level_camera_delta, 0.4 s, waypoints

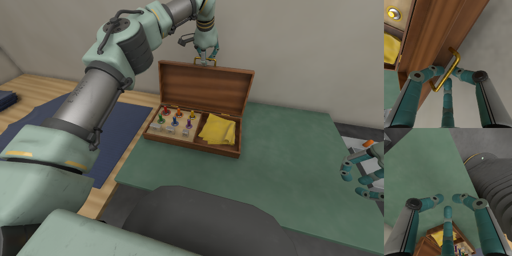R 397 349 137, 0 100 0, -97 0 -26, 21, tips 0 -18 146, 16 9 146, -16 9 147. L 59 278 646, 10 91 39, -73 -20 66, 17, tips 0 15 146, 14 -8 146, -15 -9 146. Base. Head 15 48. Camera 1386, 0 75 67, 100 0 0

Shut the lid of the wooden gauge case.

Rt500500500i501501500m500500499 L500500500500500500487t500494500i494503500m506504500 B500500500 E499500
